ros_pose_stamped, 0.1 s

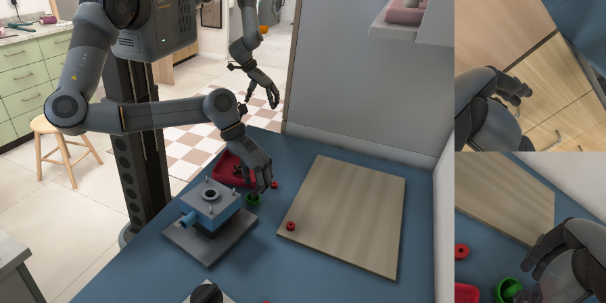R 520 -271 66, -1 -1 -100, 97 -25 0, 23, tips 17 27 124, 25 67 124, 6 67 125, -14 67 121. L 345 235 46, 1 0 -100, -100 0 -1, 96, tips 17 13 122, 29 -106 123, 6 -107 125, -18 -107 121. Camera 727 -861 580, -36 75 -56, 90 44 1
right_pose: {position: {x: 0.5203, y: -0.2706, z: 0.0656}, orientation: {x: 0.790, y: 0.613, z: -0.005, w: 0.002}}
right_gripper: {position: 0.0230}
right_thumb: {thumb_x: 0.0170, thumb_y: 0.0273, thumb_z: 0.1238}
right_index: {index_x: 0.0253, index_y: 0.0667, index_z: 0.1244}
right_middle: {middle_x: 0.0056, middle_y: 0.0669, middle_z: 0.1249}
right_ring: {ring_x: -0.0144, ring_y: 0.0670, ring_z: 0.1209}
left_pose: {position: {x: 0.3447, y: 0.2354, z: 0.0464}, orientation: {x: -0.707, y: 0.707, z: -0.002, w: 0.002}}
left_gripper: {position: 0.0960}
left_thumb: {thumb_x: 0.0169, thumb_y: 0.0126, thumb_z: 0.1220}
left_index: {index_x: 0.0291, index_y: -0.1060, index_z: 0.1235}
left_middle: {middle_x: 0.0056, middle_y: -0.1069, middle_z: 0.1246}
left_ring: {ring_x: -0.0180, ring_y: -0.1070, ring_z: 0.1210}

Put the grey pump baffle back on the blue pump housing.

right_pose: {position: {x: 0.5208, y: -0.2715, z: 0.0585}, orientation: {x: 0.790, y: 0.613, z: -0.004, w: 0.002}}
right_gripper: {position: 0.0229}
right_thumb: {thumb_x: 0.0169, thumb_y: 0.0274, thumb_z: 0.1238}
right_index: {index_x: 0.0251, index_y: 0.0668, index_z: 0.1244}
right_middle: {middle_x: 0.0056, middle_y: 0.0671, middle_z: 0.1250}
right_ring: {ring_x: -0.0148, ring_y: 0.0672, ring_z: 0.1208}
left_pose: {position: {x: 0.3448, y: 0.2351, z: 0.0464}, orientation: {x: -0.707, y: 0.707, z: -0.002, w: 0.001}}
